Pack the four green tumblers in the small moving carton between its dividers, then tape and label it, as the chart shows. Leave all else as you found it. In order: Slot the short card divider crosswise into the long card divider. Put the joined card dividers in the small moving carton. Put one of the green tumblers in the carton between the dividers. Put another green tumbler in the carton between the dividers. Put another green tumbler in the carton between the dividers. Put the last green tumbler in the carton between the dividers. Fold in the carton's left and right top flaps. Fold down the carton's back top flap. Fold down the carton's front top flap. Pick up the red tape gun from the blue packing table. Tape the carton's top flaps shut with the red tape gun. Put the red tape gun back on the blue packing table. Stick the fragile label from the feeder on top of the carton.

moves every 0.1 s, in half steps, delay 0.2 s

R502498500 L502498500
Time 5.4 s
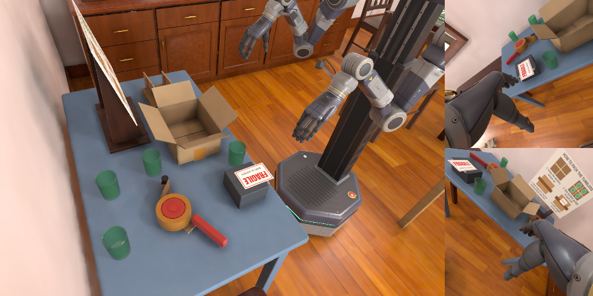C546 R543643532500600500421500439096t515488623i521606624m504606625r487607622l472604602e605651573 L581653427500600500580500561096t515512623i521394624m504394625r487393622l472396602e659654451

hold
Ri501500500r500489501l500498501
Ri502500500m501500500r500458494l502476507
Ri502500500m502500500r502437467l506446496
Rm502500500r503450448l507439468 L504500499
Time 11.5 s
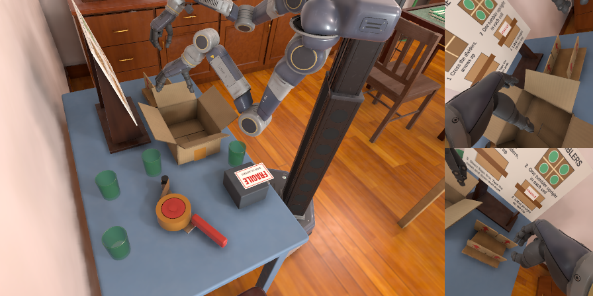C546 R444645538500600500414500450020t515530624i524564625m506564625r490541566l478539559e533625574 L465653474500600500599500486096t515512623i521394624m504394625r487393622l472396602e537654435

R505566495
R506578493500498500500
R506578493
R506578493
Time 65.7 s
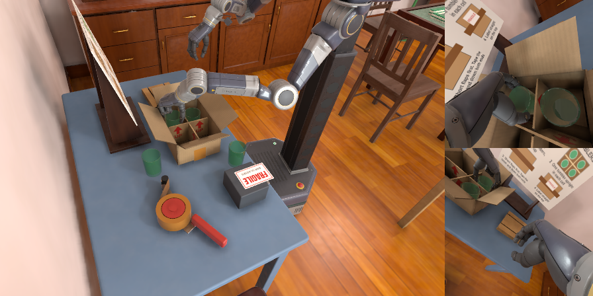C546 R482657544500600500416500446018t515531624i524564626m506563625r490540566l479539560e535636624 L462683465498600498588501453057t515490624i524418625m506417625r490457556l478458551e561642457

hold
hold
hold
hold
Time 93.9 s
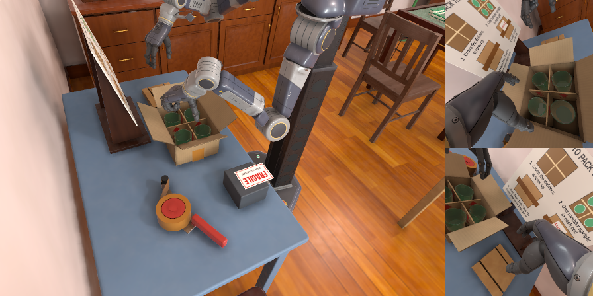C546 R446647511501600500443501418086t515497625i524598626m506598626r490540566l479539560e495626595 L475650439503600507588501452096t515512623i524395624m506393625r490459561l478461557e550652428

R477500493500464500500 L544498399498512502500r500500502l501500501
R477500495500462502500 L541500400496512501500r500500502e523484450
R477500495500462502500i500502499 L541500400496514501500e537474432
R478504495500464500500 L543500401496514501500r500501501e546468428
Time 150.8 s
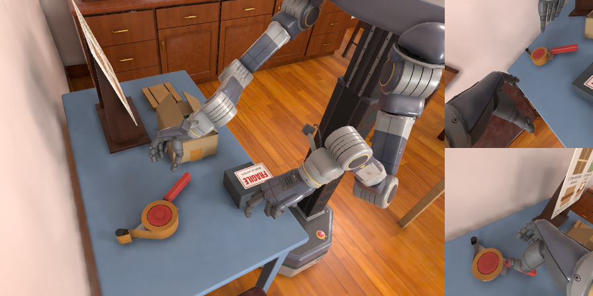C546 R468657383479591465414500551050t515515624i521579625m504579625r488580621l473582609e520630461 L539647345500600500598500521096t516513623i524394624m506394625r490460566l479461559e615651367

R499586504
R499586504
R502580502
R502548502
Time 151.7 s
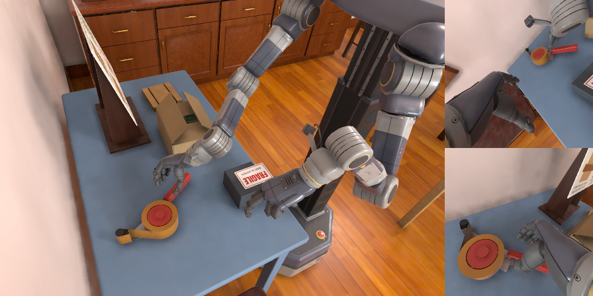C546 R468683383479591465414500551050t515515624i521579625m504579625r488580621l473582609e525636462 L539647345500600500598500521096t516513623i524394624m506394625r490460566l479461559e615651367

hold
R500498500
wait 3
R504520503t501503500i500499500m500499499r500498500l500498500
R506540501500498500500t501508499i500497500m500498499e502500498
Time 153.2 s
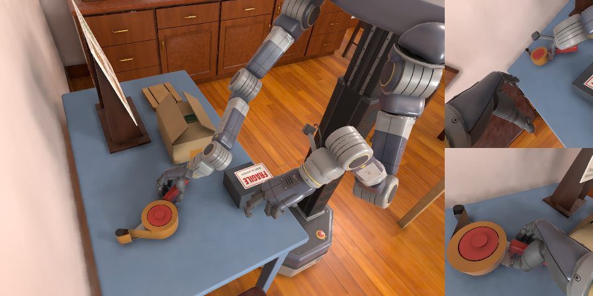C546 R468698382480591465414500550046t515516625i521578626m504578626r488578621l473580609e528637460 L539647345500600500598500521096t516513623i524394624m506394625r490460566l479461559e615651367

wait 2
Rt500505500i500494500m500495500r499496500l500496500
Ri500493500m500494500
Rt500505500i500493500m500494500r500495500l500496500
Rt500505500i500493500m500494500r500495500l500495500
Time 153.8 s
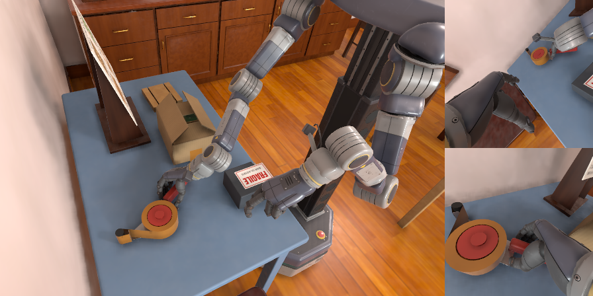C546 R468699382480591465414500550041t515518625i521574626m504575626r487576621l473577609e528636459 L539647345500600500598500521096t516513623i524394624m506394625r490460566l479461559e615651367

Rt500504500i500493500m500494500r500495500
Rt500505500i500493500m500494500r500495500l500495500
Rt500505500i500492500m500494500r500495500l500495500
Rt500505500i500497500m500494500r500496500l500495500
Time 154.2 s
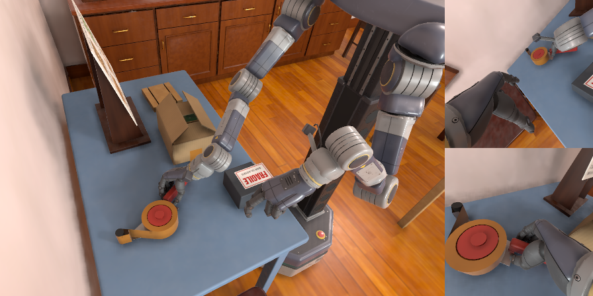C546 R468699382480591465414500550028t515524625i521566626m504567626r487570621l473572609e528636459 L539647345500600500598500521096t516513623i524394624m506394625r490460566l479461559e615651367

Rt500505500i500499499m500494500r500496500l500495500
Rt499500500m500494500r500496500l500495500
R502500502t500509498i500491498m500498499r500490500l500490500
Rt502524491i500484495m500494496r500490500
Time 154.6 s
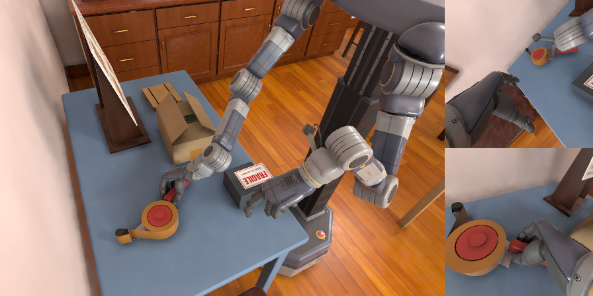C546 R468699382480591465414500550020t515528625i521563626m504562626r487565621l472566609e528636459 L539647345500600500598500521096t516513623i524394624m506394625r490460566l479461559e615651367

Rt504537483i499479492m500491494
Rt504540481i499479491m500491495r501494498
Ri498478491r501493497l501497499
Rm501491496
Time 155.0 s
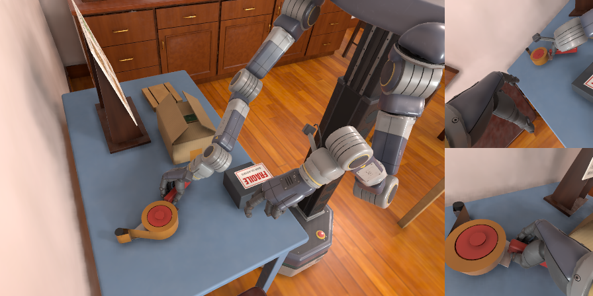C546 R468699382480591465414500550016t516529624i521559625m504560625r487558623l472558610e528637459 L539647345500600500598500521096t516513623i524394624m506394625r490460566l479461559e615651367

hold
R499498504500500500500
hold
R502494502i504476490l500499500
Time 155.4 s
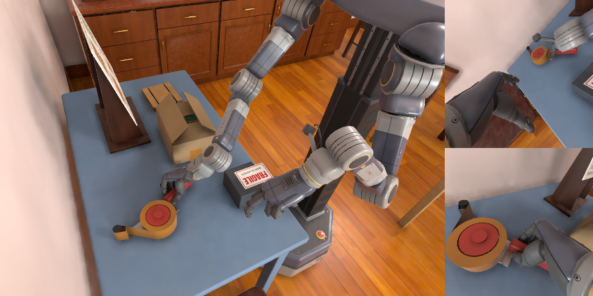C546 R468699382480591465413500550015t516529624i516560625m504560625r487557622l472556609e528637460 L539647345500600500598500521096t516513623i524394624m506394625r490460566l479461559e615651367

R502474502
R502450502
R502430502
R502420502t503538482m500492497r501496499l501498500
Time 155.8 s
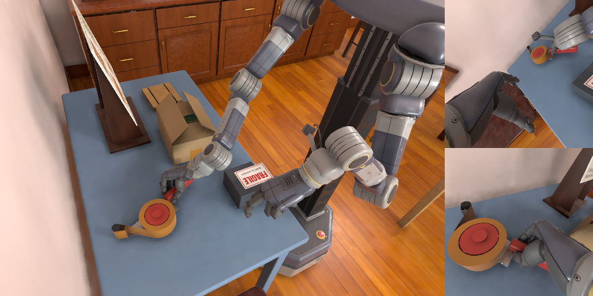C546 R468696382479591465413500550015t516529624i516560625m504559624r487556622l472556609e528637460 L539647345500600500598500521096t516513623i524394624m506394625r490460566l479461559e615651367

R502416502
R500416502t503538482i504475489r501500500e479484504
R500414502r500498499l500501500
R502420502
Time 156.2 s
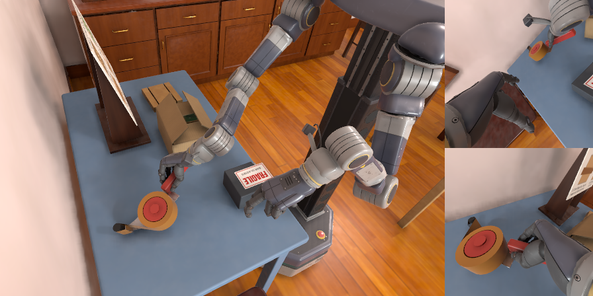C546 R469679383480592465413500550015t515530624i515560626m503560624r488552620l473554609e525636462 L539647345500600500598500521096t516513623i524394624m506394625r490460566l479461559e615651367

R502450500t503538482i499477490
hold
Rt505538482i495480491m501495497l500499500
Ri490483493m501499500
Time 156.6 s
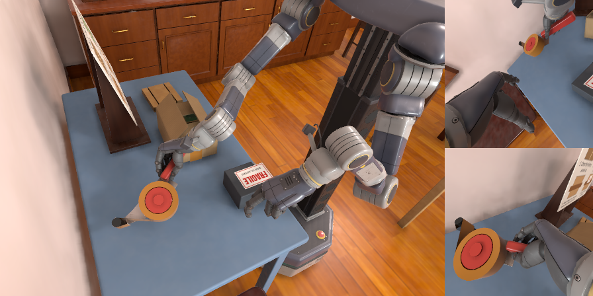C546 R468666382480592466413500550013t514529624i528558625m503556624r488550620l473555609e522633462 L539647345500600500598500521096t516513623i524394624m506394625r490460566l479461559e615651367

Rt500515497i495493499m501489493r501494495l503495497
R501496504496500501500t502519497i497485494m501485491r502487492l507489495
Rr502487491l507489494
Ri496487495m503488493r502487491l506489494
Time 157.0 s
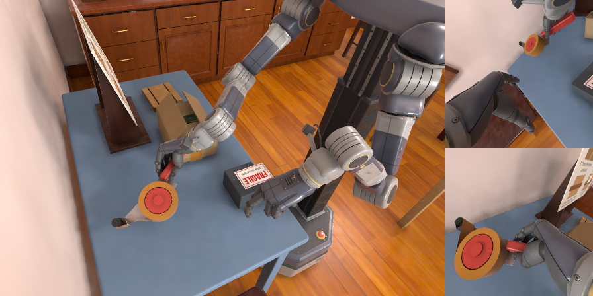C546 R468667382480592466413500550014t513529624i525560626m503556624r488547617l474552608e522633462 L539647345500600500598500521096t516513623i524394624m506394625r490460566l479461559e615651367

Rt501521496m504491494r501489491l505489493
Rl505490493
Rt499521496i498486495r501492494
Rr501493495
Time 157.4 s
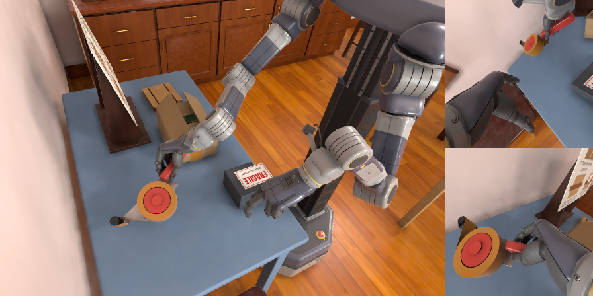C546 R468667382480591465413500550014t514527626i522559626m505553623r489540613l478542602e522633462 L539647345500600500598500521096t516513623i524394624m506394625r490460566l479461559e615651367

Rt498522495
hold
hold
R502450502501494504500
R502404502503490507500
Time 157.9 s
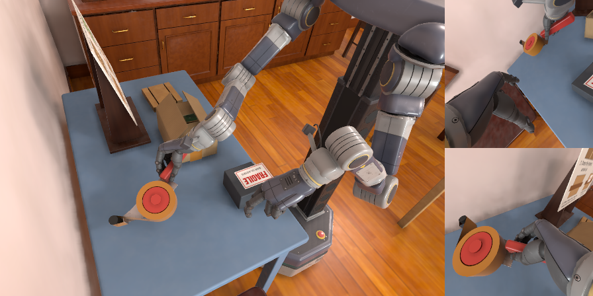C546 R468667382480591465413500550014t514527627i522559626m505553623r490540612l478540601e522633462 L539647345500600500598500521096t516513623i524394624m506394625r490460566l479461559e615651367

R502386500503488507500
R504392503505488505500e471460490 L498498510
R502392502507486508500e470456489 L481500541500504500500
R500392508507484508500e471458492 L460502573500508500500
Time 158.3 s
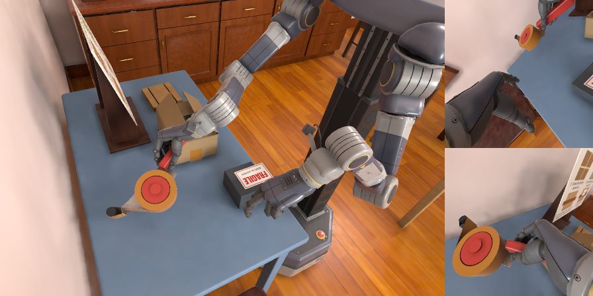C546 R468651382479592466411496545014t514527627i522559626m505553622r490540612l478540601e519629461 L539647345500600500598500521096t516513623i524394624m506394625r490460566l479461559e615651367

R495400525508482510500e472468508 L450500590500508500500
R489410545510478512500e470476526 L450500594500508502500
R485436562513474515500e471494549 L452500594500508502500
R482460574515472515500e475508568 L452502592500508500500
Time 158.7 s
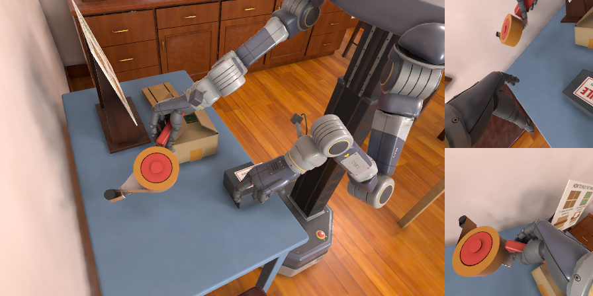C546 R468628384477593471406487533014t514527627i522559626m505553622r490540612l478540601e512621461 L532647358501600500599499517096t516513623i524394624m506394625r490460566l479461559e611651367

R479482579516470514500e483520582 L452502590500508500500
R478492585514470513500e491526590 L450502590500508500500
R477496587513472515500e499530594 L450502590500508500500
R477496587513472515500e507526593 L452500590500508502500
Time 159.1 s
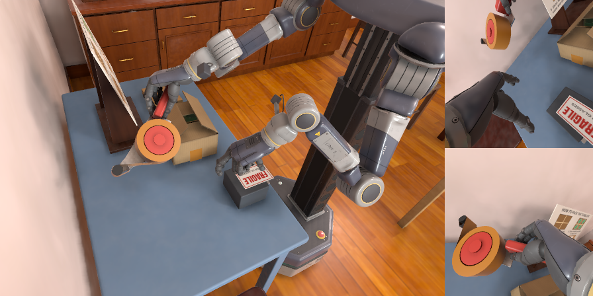C546 R463619402472593478404473507014t514527627i522559626m505553622r490539612l478540601e507623480 L519648380501600500599499510096t516513623i524394624m506394625r490460566l479461559e599648367

R480498586516472514500 L455500589500508502500
R480498586516472514500 L453502588500508502500
R480498586514472513500 L453502588502508500500
R478496585513470515500e532516589 L453502588502508500500
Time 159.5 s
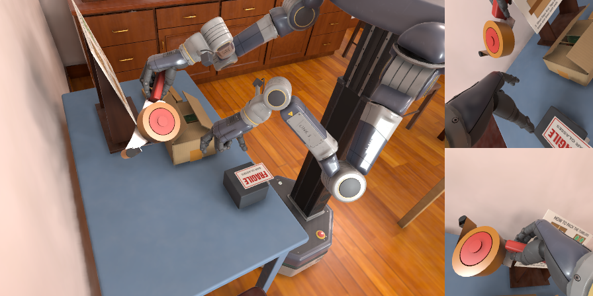C546 R458619419467592482408464485014t514527627i522559626m505552622r490539612l478540601e508628496 L509649397501600500600499505096t516513623i524394624m506394625r490460566l479461559e589645368

R478496585515470515500e535510585 L453502588500508502500
R479496588516472514500e539506578 L453502586500508502500
R480498586516472514500e542502572 L453500586502508502500
R480498586515472515500e541498568 L453500586502508502500
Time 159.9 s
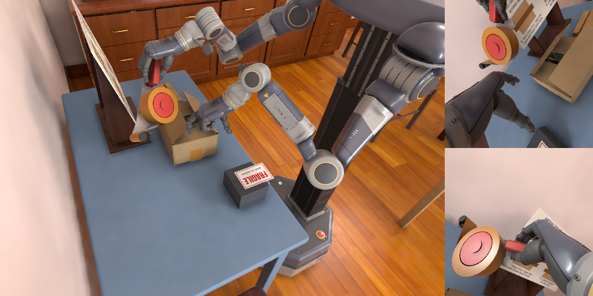C546 R452619438460590485419457460014t514527627i522559626m505552622r490539612l478540601e516632515 L498650417501600499600499499096t516513623i524394624m506394625r490460566l479461559e574639373

R480496586515472515500 L453502586500508500500
R480496586516472514500 L457502579502508500500
R480496586516470514500 L476500548
R480496584516470514500 L495498513
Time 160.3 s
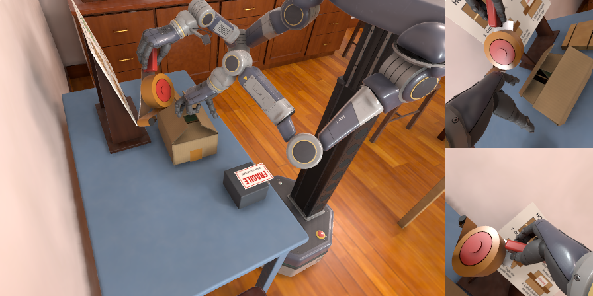C546 R446619457453587487435455439014t514527627i522559626m505552622r490539612l478540601e525632531 L486650437501600499600499493096t516513623i524394624m506394625r490460566l479461559e562632383

R481496582517472516500
R481496582517470516500
R480496584516470514500
R480498586516470514500e502474521
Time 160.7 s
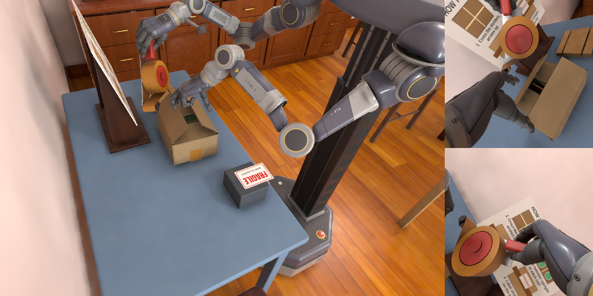C546 R440620476446583487455458421013t514527627i522559626m505552622r490539612l478540601e532629541 L483650443500600500600500491096t516513623i524394624m506394625r490460566l479461559e559629387

R480498586518470514500e494470519
R480496586518472514500e487470514
R481498582518472514500e479468510
R482500578517470516500e476464507
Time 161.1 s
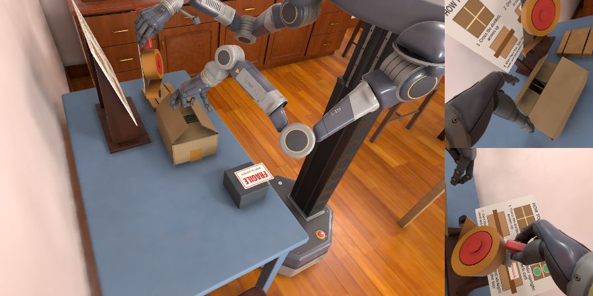C546 R434620498440578484481466408013t514527627i522559626m505552622r490539612l478540601e532623546 L483650443500600500600500491096t516513623i524394624m506394625r490460566l479461559e559629387

R486514567517470516500
R491534551518472514500
R500560527519472514500
R513572507518472514500
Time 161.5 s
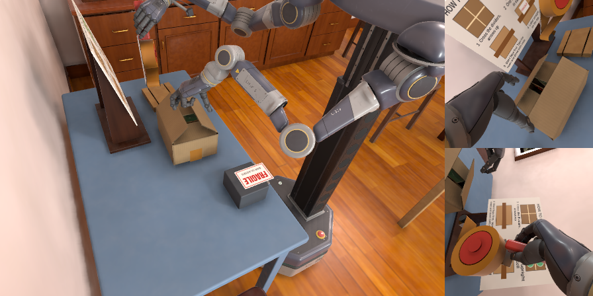C546 R430621513435574480503476403013t514527627i522559625m505552622r490539612l478539601e529618547 L483650443500600500600500491096t516513623i524394624m506394625r490460566l479461559e559629387

R544564487514478511500e527534498
R575546473509486506500e558550504
R595524467505494503500e573558501
R595508465e571552494
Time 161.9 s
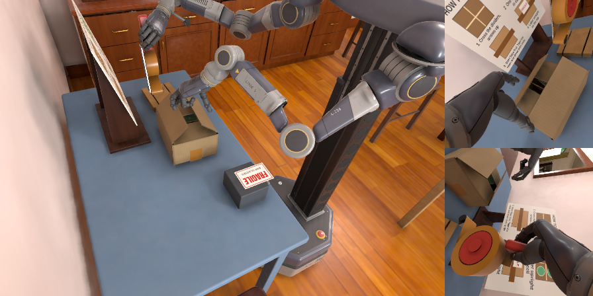C546 R432636515433570475524489404013t514527627i522559626m505552622r490538612l478539601e530621546 L483650443500600500600500491096t516513623i524394624m506394625r490460566l479461559e559629387

R560500478e542528497
R520498492
R500498498 L500500500
hold
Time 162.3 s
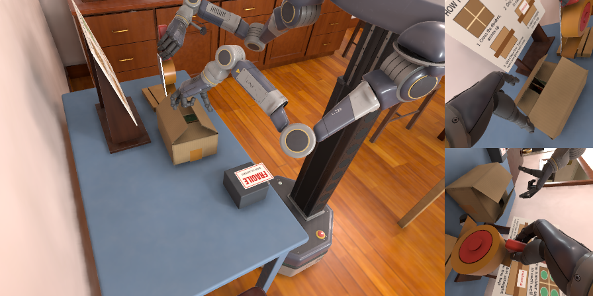C546 R450640509432569475527492404013t515527627i522559626m505552622r490538611l478539601e545632545 L483650443500600500600500491096t516513623i524394624m506394625r490460566l479461559e559629387

hold
hold
R507494497 L507498497
R509494498 L507498495
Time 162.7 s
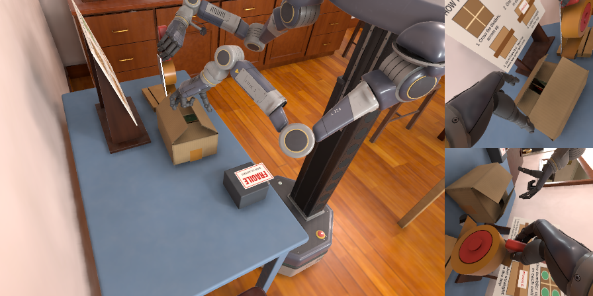C546 R449640509433569475527491404013t515527627i522559626m505552622r490538611l478539601e545632545 L483650443500600500600500491096t516513623i524394624m506394625r490460566l479461559e559629387

hold
R504496499
hold
hold
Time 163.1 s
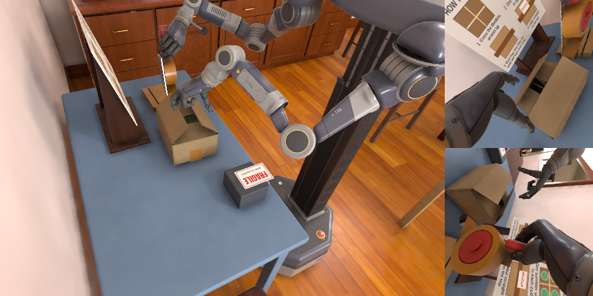C546 R450640509433569475527491404013t515527627i522559626m505552622r490538611l478539601e545632545 L483650443500600500600500491096t516513623i524394624m506394625r490460566l479461559e559630386

L498522498498502502500t499491502i500504501m500506500
L493544496t499484502i500511501m500513500
L495550497500502500500i500513500m500513500e509510498
L498542500i500511500m500512500
L502540498i500504500m500505500
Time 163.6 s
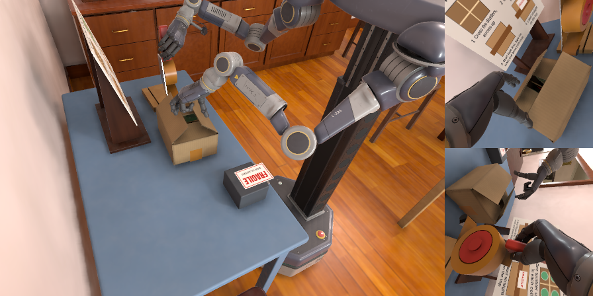C546 R450640509433569475527491404013t515527627i522559626m505552622r490538611l478539601e545632545 L482657442500600499599500490084t515502624i523403626m506403625r490460566l479461559e561631387

R505496497 L504538499t500504499m500500501
R506502489 L504538499t501506499i500503500m500501500r500500499l500500499
R508510479500500502500 L504538499t501499500i500508500m500506500r500500497l500500498
R511512476498498502500 L503534496t500495500l500500497
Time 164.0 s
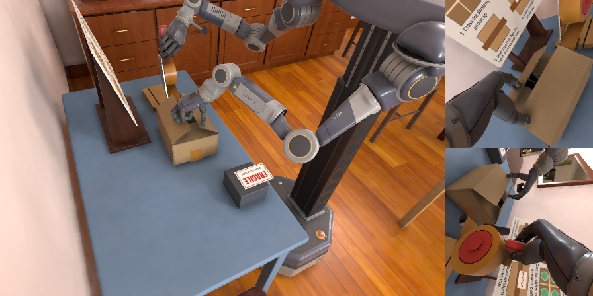C546 R450640508432569475527491404013t515527627i522559626m505552622r490538611l478539601e545632545 L481665442500600500599500489074t515498625i523409625m506409626r490460566l479461559e563634386

R511512476 L503532496t500493500i500506500m500505499r500500497
R511512476498500500500 L505530497t501491500i499505500m500504499r500500497l501500498
R509512475496500499500 L504528499t501490500i499505500l501499498
R508506479490500498500 L504520499t502489500m500503500r500500497l501499498
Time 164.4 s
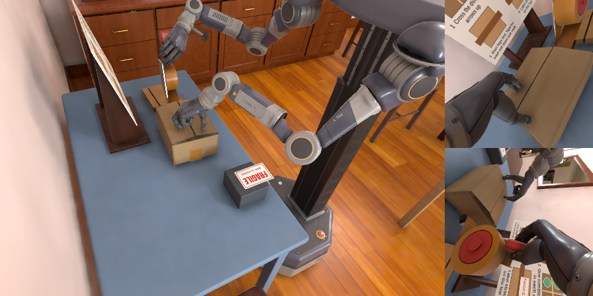C546 R452644503432568473528490404013t515527627i522559626m505552622r490538611l478539601e547636543 L481672442500600500599500489067t514497625i524415625m506416625r490460562l479461556e565636387

R510502484485500495500 Lt502488500l500500498
R509502486483500492500 Lt502491500i500503500m500500501r500499497l500500498
R508502483484500490500 Lt502494500i500501500m500497500l500500498
Lt502496500m500496500l500499498
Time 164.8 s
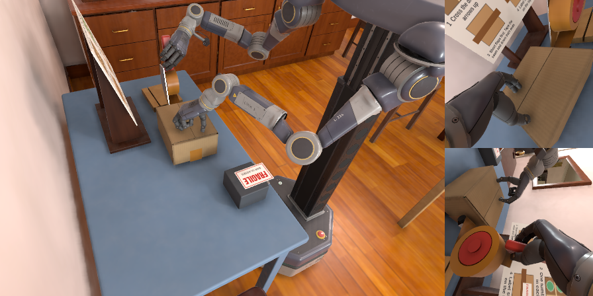C546 R453646500434568468527482405013t514525627i522557625m505551621r490538611l478539601e548639539 L481673443500600500599500489062t513495625i523416625m506420624r490460559l479460554e565636387

R506496489493498496500r501494495 L505514497t502498500i500499500r500498500l500499500
R508496489t501526495i499490496r501493494 Lt502499500i500498500m500497500r500499501l500500501
Ri498489495m500496496r502492493 Lt501500500i500497500r500500503l501501503
R506494491i498488495 Lt501501500r500501503
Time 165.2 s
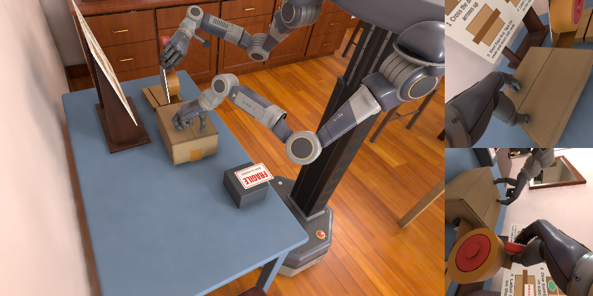C546 R454646499434567466527478406014t512523627i522554624m505549621r490536611l478539600e548640538 L481673443500600500599500489062t514494624i523417625m506416624r490458558l478459553e565636387

R505482487497506495500l503496497e503498505 Lm500498501r500501503l500501503
R506468481498512498500i500488495e505498505 Li500496501r500501503
R508460483498508498500e501494506 Ll500500502
R507458487e492488509 Lt501501500r500500502
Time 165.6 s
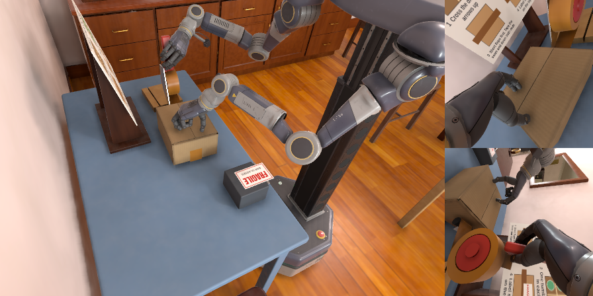C546 R453644498433568469523480405014t512522627i520554624m505549621r490536610l478538600e549640539 L481673443500600500599500489063t514494624i523417625m506415625r490459561l479460556e565636387

R506456489e488486510 Lt501502500l501500501
R506458489495500497500e490488510
R507462487496500499500e490490508 Ll500500501
R510468484498500500500e492492507 Lr500500501
